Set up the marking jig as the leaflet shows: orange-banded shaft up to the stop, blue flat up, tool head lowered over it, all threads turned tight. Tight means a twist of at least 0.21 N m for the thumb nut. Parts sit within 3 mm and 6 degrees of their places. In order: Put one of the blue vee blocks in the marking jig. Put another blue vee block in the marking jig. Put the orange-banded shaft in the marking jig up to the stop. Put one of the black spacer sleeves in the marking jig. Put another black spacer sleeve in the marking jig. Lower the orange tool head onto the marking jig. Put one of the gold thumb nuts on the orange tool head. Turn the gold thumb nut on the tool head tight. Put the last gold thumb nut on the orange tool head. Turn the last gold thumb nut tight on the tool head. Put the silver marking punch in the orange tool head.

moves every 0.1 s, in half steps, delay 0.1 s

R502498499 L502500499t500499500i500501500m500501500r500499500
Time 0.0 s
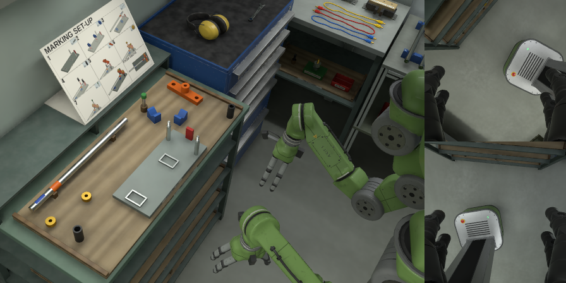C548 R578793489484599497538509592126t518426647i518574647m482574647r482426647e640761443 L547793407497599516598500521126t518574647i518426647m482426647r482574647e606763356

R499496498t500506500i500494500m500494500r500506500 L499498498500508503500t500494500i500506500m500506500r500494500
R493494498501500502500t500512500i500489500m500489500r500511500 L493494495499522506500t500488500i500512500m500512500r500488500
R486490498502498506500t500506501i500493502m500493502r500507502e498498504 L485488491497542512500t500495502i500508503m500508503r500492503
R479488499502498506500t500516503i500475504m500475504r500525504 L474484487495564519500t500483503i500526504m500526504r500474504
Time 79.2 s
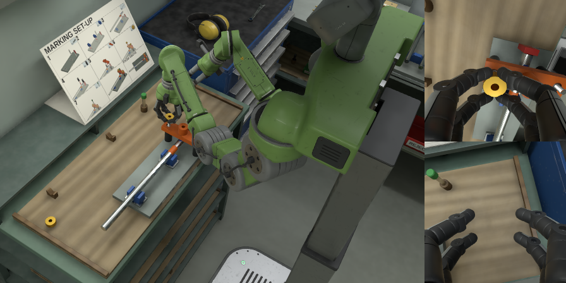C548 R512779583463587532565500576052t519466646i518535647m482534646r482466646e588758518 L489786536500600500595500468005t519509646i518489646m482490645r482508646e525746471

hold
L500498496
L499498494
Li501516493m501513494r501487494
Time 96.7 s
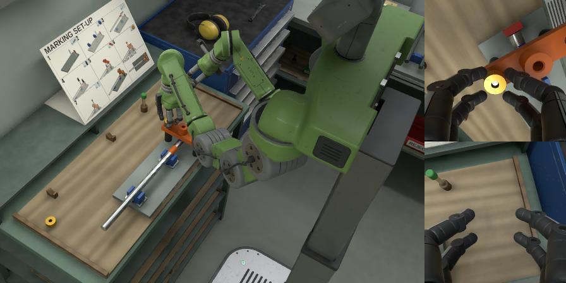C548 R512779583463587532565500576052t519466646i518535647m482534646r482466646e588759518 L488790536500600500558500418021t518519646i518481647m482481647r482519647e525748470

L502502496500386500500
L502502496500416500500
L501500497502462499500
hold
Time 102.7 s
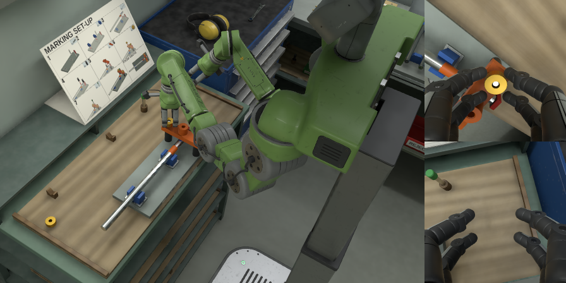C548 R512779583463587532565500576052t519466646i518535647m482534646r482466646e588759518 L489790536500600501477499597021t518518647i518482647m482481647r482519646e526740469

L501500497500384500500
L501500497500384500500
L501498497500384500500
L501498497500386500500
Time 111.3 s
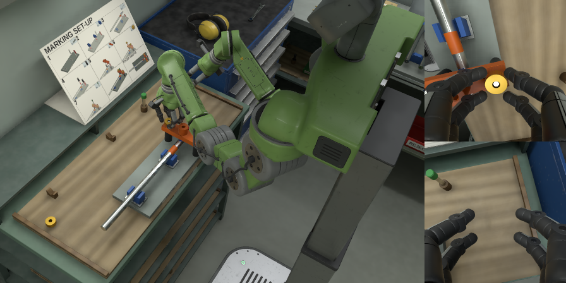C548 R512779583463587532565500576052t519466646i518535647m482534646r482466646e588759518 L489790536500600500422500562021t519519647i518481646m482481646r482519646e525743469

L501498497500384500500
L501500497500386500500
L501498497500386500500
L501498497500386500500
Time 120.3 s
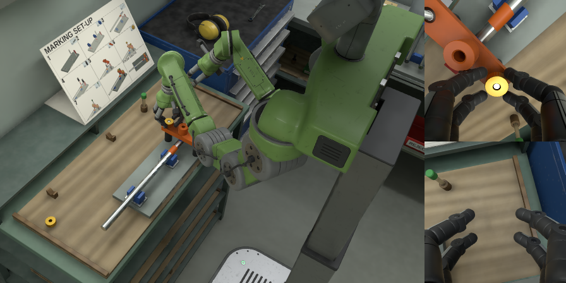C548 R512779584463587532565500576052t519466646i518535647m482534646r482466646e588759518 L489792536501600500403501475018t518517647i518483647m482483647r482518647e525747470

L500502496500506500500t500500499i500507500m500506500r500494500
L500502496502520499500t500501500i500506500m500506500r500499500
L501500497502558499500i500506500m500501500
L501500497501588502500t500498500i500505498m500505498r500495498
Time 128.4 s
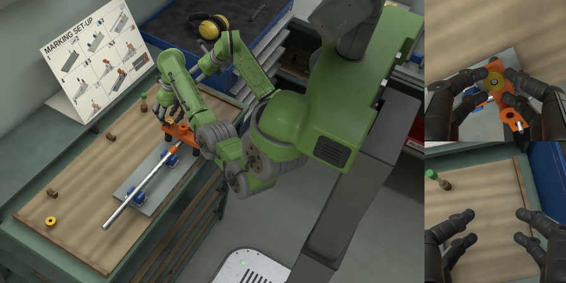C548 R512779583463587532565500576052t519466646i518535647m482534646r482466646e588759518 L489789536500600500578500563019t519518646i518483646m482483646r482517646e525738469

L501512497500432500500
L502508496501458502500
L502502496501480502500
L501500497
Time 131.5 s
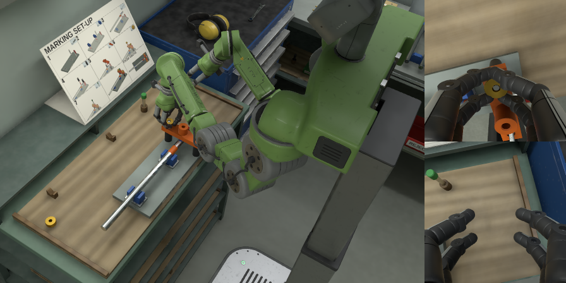C548 R512779583463587532565500576052t519466646i518535647m482534646r482466646e588759518 L488793536500600500574500567000t521498642i518493646m482492644r482511646e525740469

L500496500500530500500t497492495i500527484
L502498499500494500500
hold
hold
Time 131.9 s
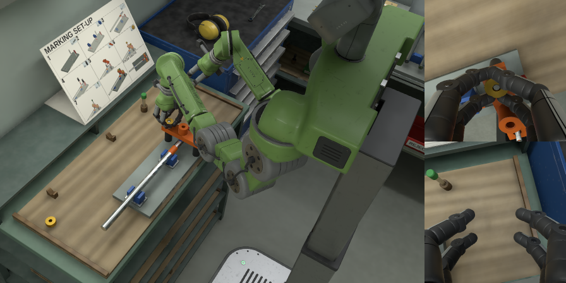C548 R512779583463587532565500576052t519466646i518535647m482534646r482466646e588758518 L488793536500600500577500564000t522498641i518491647m482493644r482510645e525740469

L500498500500500500500
hold
L501498497
hold
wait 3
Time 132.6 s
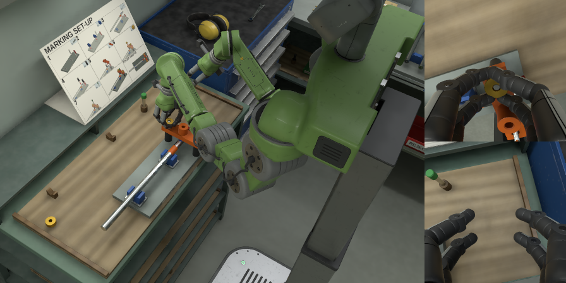C548 R512779583463587532565500576052t519466646i518535647m482534646r482466646e588758518 L488793536500600500577500564000t522497641i518491647m482493644r482510645e525740469

hold
Lt497493496i500528483
Lt497494496
Li500527484
Lt497495495i500526484
hold
Lt497496496i500525485
Lt498497496i500524485m500518489
R506478503500502500500 Lt498501498i500517489m500513492r500480489
R514448513500504500500 Lt499518503i500497498m500496499r500498497
R531436530500510500500 L503496501t499535506i500474503m500477503r500518501
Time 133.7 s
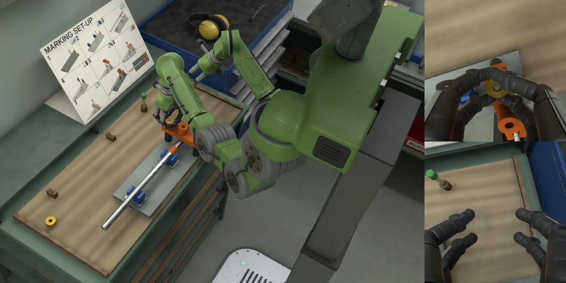C548 R512777584463587532566500575052t519466646i518535647m482534646r482466646e587758518 L488793536501600500576500565000t521499638i518492645m482494643r482510645e525740469

R551438549500518500500 L503496501t499540507i500467504m500471503r500524501
R558452556500520500500 L505484501t499543508m500471503r500525501
R553468552500518500500 L503462498t498516502i500487500m500486501r500514500
R536482534502512499500 L482458478498492504500t498502501i500498499m500495500r500505500
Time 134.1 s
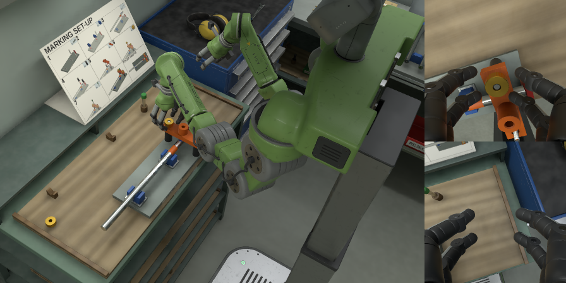C548 R522765593466587536574500568052t519466646i518535647m482534646r482466646e586753523 L488791536500600500577500564057t520537645i518464649m482469646r482531646e525739469

R513492511502506499500 L451476443495476507500t499495500r500499500
L428494417494466510500t500495500i500502499m500501500
L418508407494462513500
R500498496 L417514405495460515500t500498500
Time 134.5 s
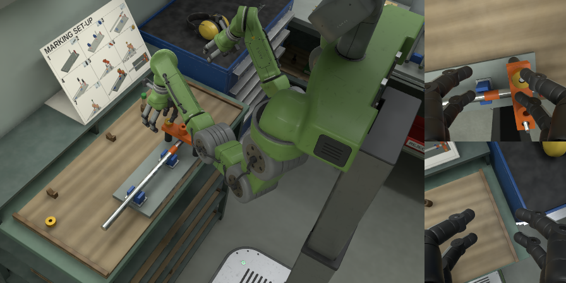C548 R527763599469587538577500563052t519466646i518535647m482534646r482466646e586752525 L479786526496600497566505575060t519539645i518462648m482464646r482536646e523738464

L418516407496460516500t500498501i500501500
L418518407497458518500
L418518407497458518500
L417516405498460517500i500501500
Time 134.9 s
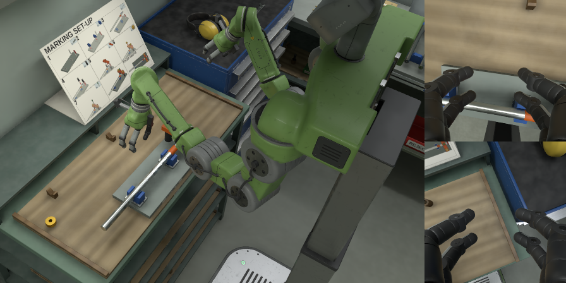C548 R526763598469587538577500563052t519466646i518535647m482534646r482466646e586752525 L462789508487599493543512590057t519536646i518463647m482465647r482535646e520743455

L415516406499460519500t500499500
L415516406500460521500
L415516406500460521500
L417516405503460521500
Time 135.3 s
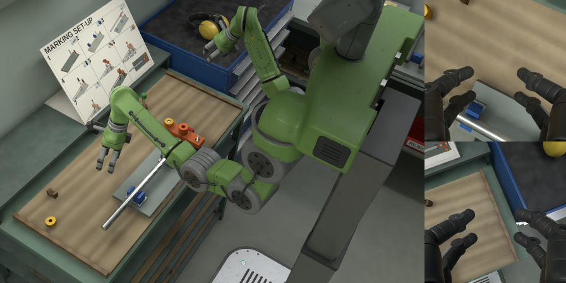C548 R526763598469587538577500563052t519466646i518535647m482534646r482466646e586752525 L443793488478597487511516598055t519535646i518464647m482465647r482535646e516747448

L417516405503460521500
L415514406504462523500
L416516408504464523500
L419516408505466525500
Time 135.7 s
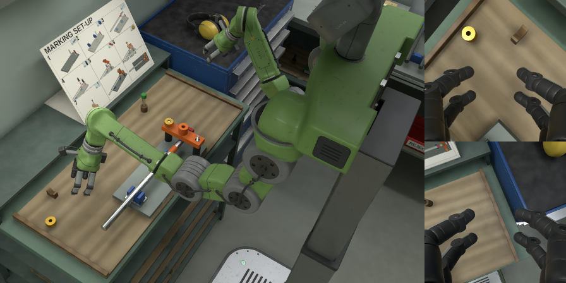C548 R526763598469587538577500563052t519466646i518535647m482534646r482466646e586752525 L421797465468593480475512596055t519535646i518464647m482465647r482535646e510750442

L420518410507468524500
L435524427507476519500
L456532452504484514500
L478528474501492509500
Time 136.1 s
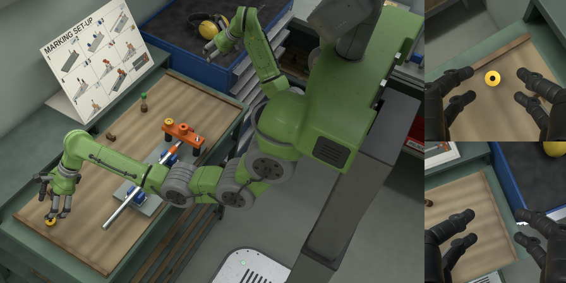C548 R526763598469587538577500563052t519466646i518535647m482534646r482466646e586752525 L404802446460588475452503588055t519535646i518464647m482465647r482535646e503750437

L493512492
hold
L503500501501500502500
hold
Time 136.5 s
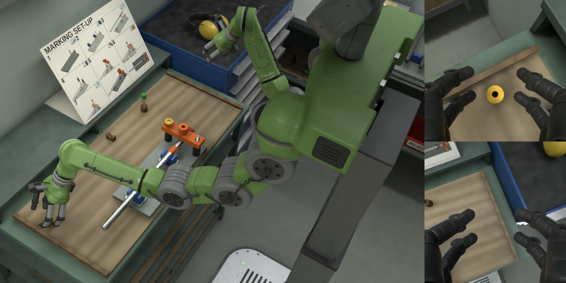C548 R526763598469587538577500563052t519466646i518535647m482534646r482466646e586752525 L401806443458587474449501586055t519535646i518464647m482465647r482535646e501750436

L502498499i500501499
L502506499t500495500i500506499m500505500r500495500
L502520499
L502530499501502502500i500505500m500505500
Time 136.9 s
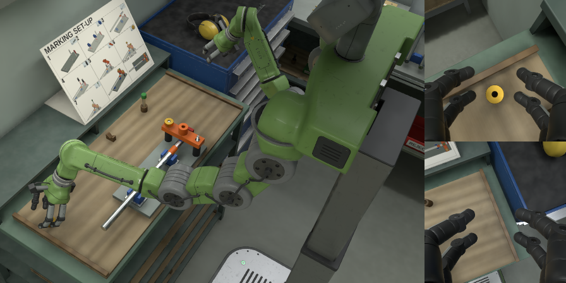C548 R526763598469587538577500563052t519466646i518535647m482534646r482466646e586752525 L401806443457587474449500586052t519534646i518466646m482466647r482535646e501750436

L502530499t500496500i500504500m500505500r500495500
L503528498t500496499i500506499m500507499r500494499
L502522499t500487497i500518495m500518495r500482495
L502516499t500498500i500503500m500503500r500497500
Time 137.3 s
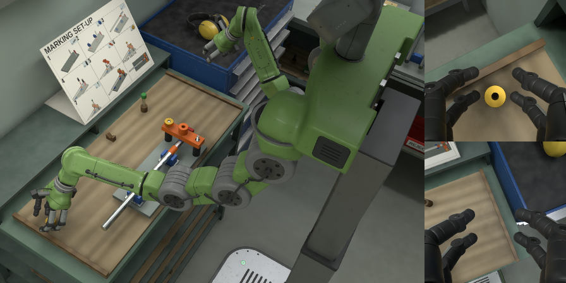C548 R526763598469587538577500563052t519466646i518535647m482534646r482466646e586752525 L401813442457587475449500586040t519528646i518472646m482472646r482528646e502751435

Lt500502501i500497501m500496501r500503501
Li500491503m500493502r500507503
hold
Lm500500501r500498500
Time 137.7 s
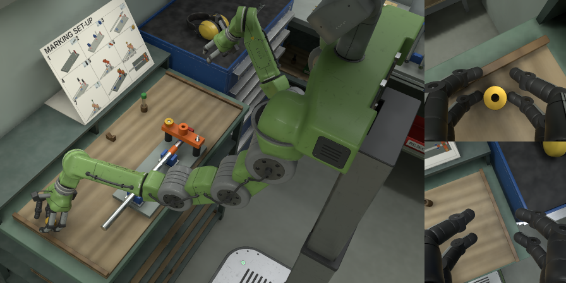C548 R526763598469587538577500563052t519466646i518535647m482534646r482466646e586752525 L401815442456586475449499586036t519526646i518475646m482474646r482526646e501751436

Lm500509500r500495500
Lm500511500r500488499
Lm500511500r500492500
Lm500511499
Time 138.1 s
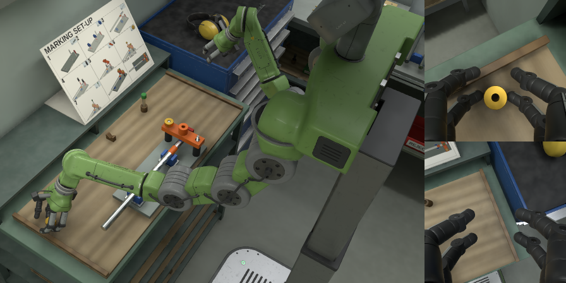C548 R526763598469587538577500563052t519466646i518535647m482534646r482466646e586752525 L401815442456586475449499586038t519527646i518473647m482478647r482523647e501751435

Lm500513498r500493499
Lm500514496r500490497
Lm500514495r500488496
Lm500512495r500486495
Lm500510496r500485495
Lm500509496r500484494
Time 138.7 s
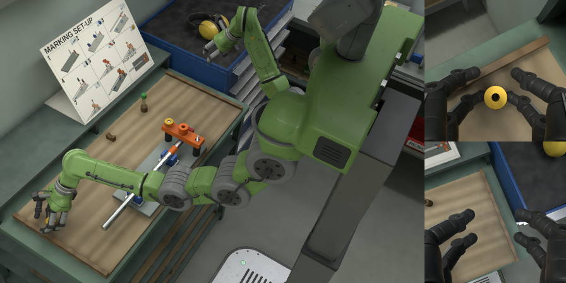C548 R526763598469587538577500563052t519466646i518535647m482534646r482466646e586752525 L401815442457587475449500586038t519527646i518473647m482479647r482522647e501751436

Lm500510496r500483494
Lr500483494
Lm500513495
L503478498
L503448498
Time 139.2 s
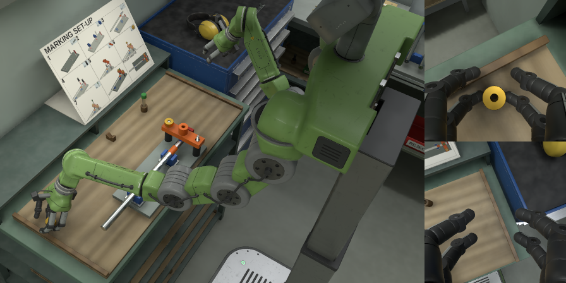C548 R526763598469587538577500563052t519466646i518535647m482534646r482466646e586752525 L401815443457587475449500586038t519527646i518473647m482478647r482520646e501751436

L512416509500504500500
L536404523500508500500
L563414544498516501500
L586440561497522499500
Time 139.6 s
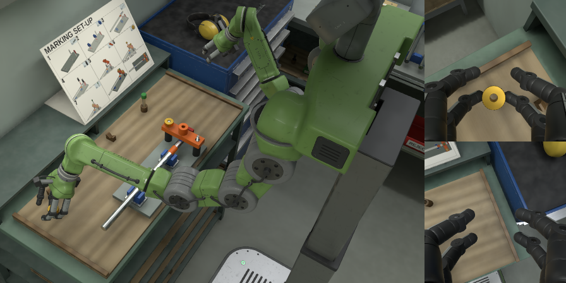C548 R526763598469587538577500563052t519466646i518535647m482534646r482466646e586752525 L406798446455586477453499589039t519527646i518473647m482477647r482519646e506752435

L600460569499526498500
L602474573500528500500
L603480574500528500500
L602484573499528498500
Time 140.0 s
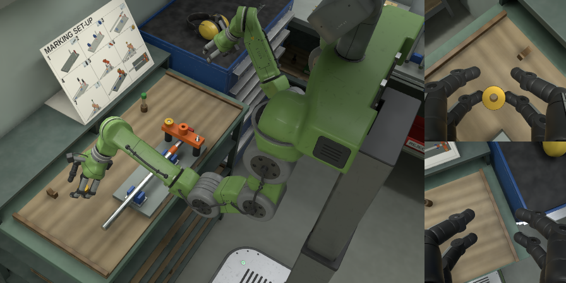C548 R526763598469587538577500563052t519466646i518535647m482534646r482466646e586752525 L427790461451586486472499596039t519527646i518473647m482477647r482519646e522757435

L605486573499528498500
L605486573499528498500
L603486574501528497500
L603486574502528499500
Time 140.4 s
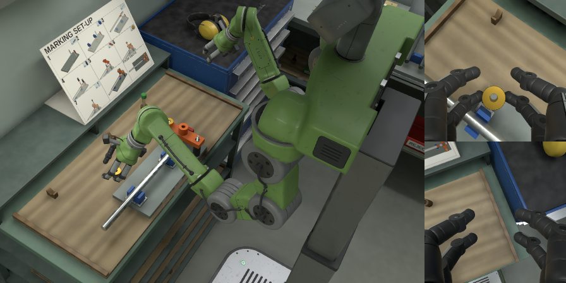C548 R526763598469587538577500563052t519466646i518535647m482534646r482466646e586752525 L450787478449586496493500600039t519527646i518473647m482477647r482519646e536759433

L605486573500530500500
L605486573499530498500
L605486573501528497500
L604486572502528499500
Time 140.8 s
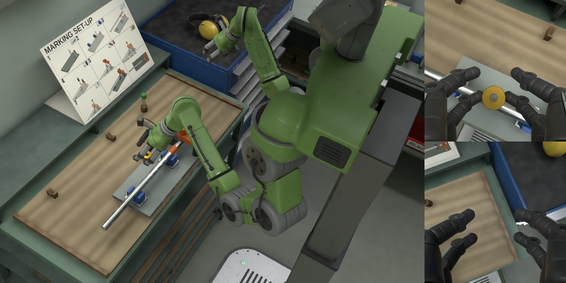C548 R526763598469587538577500563052t519466646i518535647m482534646r482466646e586752525 L473784494450586507515501599039t519527646i518473647m482477647r482519646e544760431

L605484573502530499500
L606486575501530497500
L603488574501528497500
L599492572502528499500
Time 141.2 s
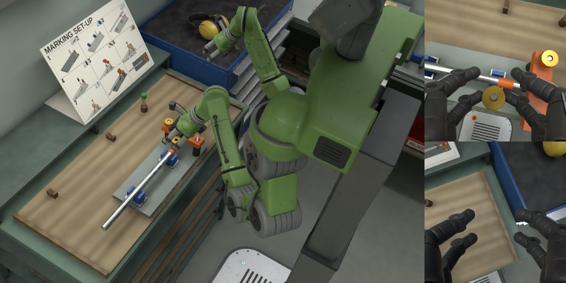C548 R526763598469587538577500563052t519466646i518535647m482534646r482466646e586752525 L496782510452586517535501594039t519527646i518473647m482477647r482519646e548759432

L584506557502524499500
L557526539502516499500
L531528521502510499500
hold
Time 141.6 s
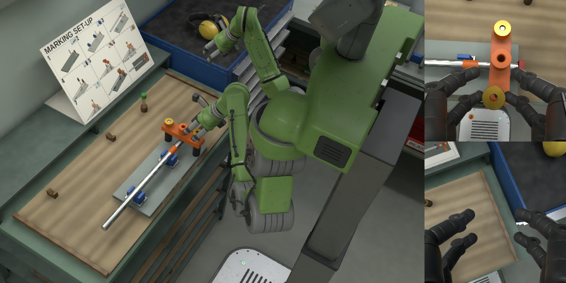C548 R526763598469587538577500563052t519466646i518535647m482534646r482466646e586752525 L511785521455586524549501587039t519527646i518473647m482477647r482519646e550759435

L503500498
hold
hold
L500502500
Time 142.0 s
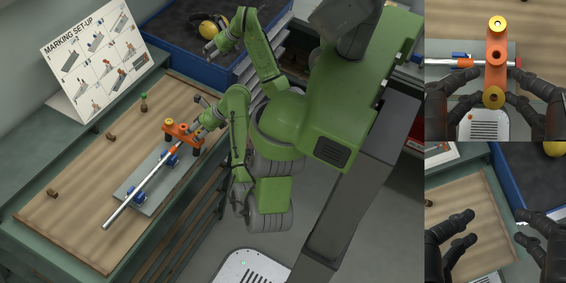C548 R526763598469587538577500563052t519466646i518535647m482534646r482466646e586752525 L512786522456586525550500587039t519527646i518473647m482477647r482519646e550760435

L499510503
L499516503
L500518500
L501514497
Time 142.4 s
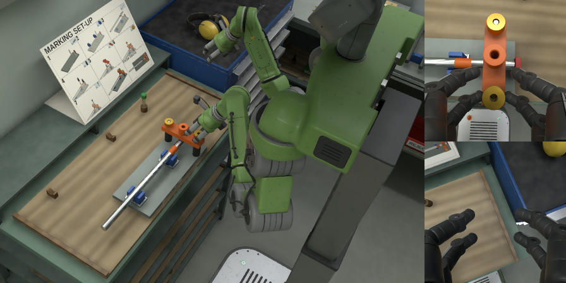C548 R526763598469587538577500563052t519466646i518535647m482534646r482466646e586752525 L512789523456586525550500587039t519527646i518473647m482477647r482519646e550760435

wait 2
Lm500502500r500500501
Lm500501500r500500501
Lt500501500m500499500r500501500
L501500497t500502500i500498500
Lt500503500i500497500m500498500r500501499
Lt500503500i500496500m500498500r500502499
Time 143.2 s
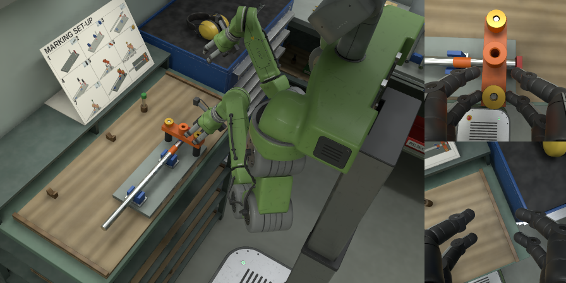C548 R526763598469587538577500563052t519466646i518535647m482534646r482466646e586752525 L512790523456586525550500587040t519528646i518472647m482476647r482521647e550761435

Lt500503500i500496500m500496500r500504500
Lt500501500i500499500
Lm500495500r500508500
hold
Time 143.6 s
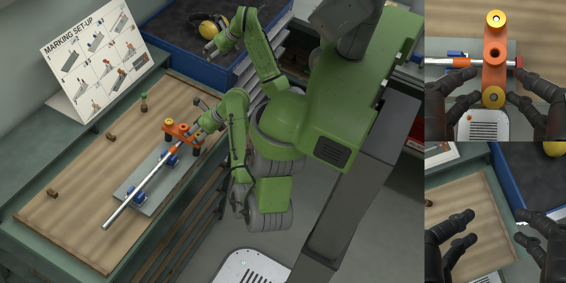C548 R526763598469587538577500563052t519466646i518535647m482534646r482466646e586752525 L512790523456586525550500587047t519531646i518468647m482472647r482524647e550761435

hold
hold
hold
L501498497
hold
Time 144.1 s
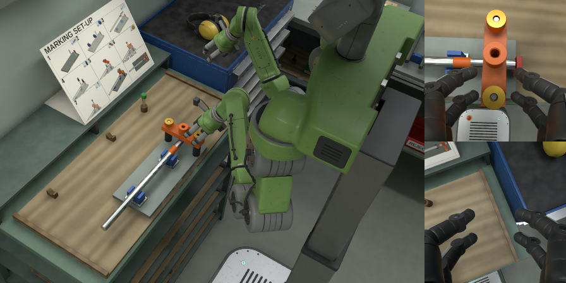C548 R526763598469587538577500563052t519466646i518535647m482534646r482466646e586752525 L512790523456586525550500587046t519531646i518469647m482469647r482531646e550761435

L501498497
L501494497501496497500
L501482497505484493500
L501474497513468486500
L501480497523442475500
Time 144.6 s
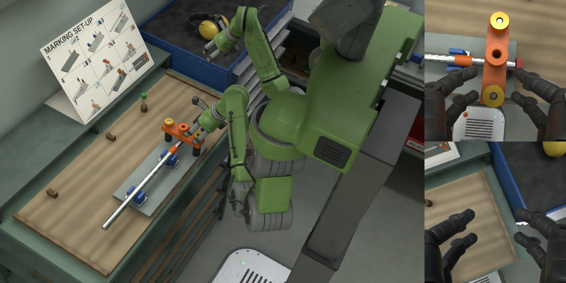C548 R526763598469587538577500563052t519466646i518535647m482534646r482466646e586752525 L512788523457587524545497589046t519531646i518469647m482469647r482531646e550760436

L502492496529420467500
L502500496530408464500
L502500496528402465500
L502498496527398466500
